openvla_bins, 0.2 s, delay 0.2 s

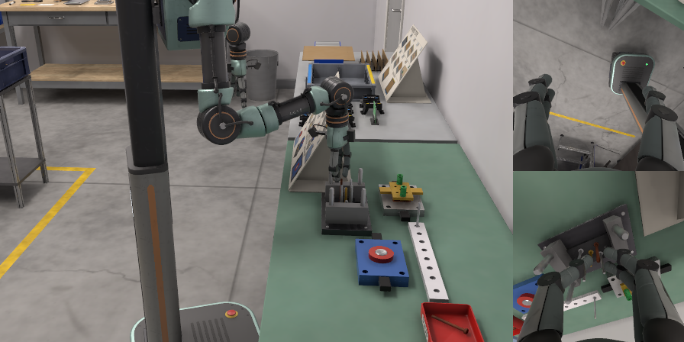R 226 8 1620, 9 89 44, 42 -43 80, 15, tips 0 -17 146, 12 15 147, -12 15 146. L -62 -264 2157, 2 92 40, 24 39 -89, 126, tips 0 75 145, 12 -74 147, -12 -74 147. Base. Camera 783, -2 -91 -40

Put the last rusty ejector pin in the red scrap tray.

128 133 130 128 128 128 31 128 128 128 128 128 128 128 128 128 128 128 128 128 128 128 255 128 128 128 128 128 128 128 128 128 128 128 128
